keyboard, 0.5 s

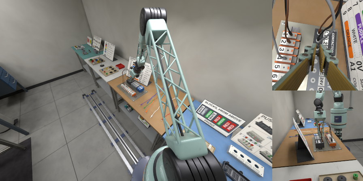R -69 756 987, -32 86 39, 75 -3 66, 8. Base. Head -20 44. Camera 861, 0 70 72, 100 0 0

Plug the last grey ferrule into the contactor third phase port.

> d1 f11 s1 x8
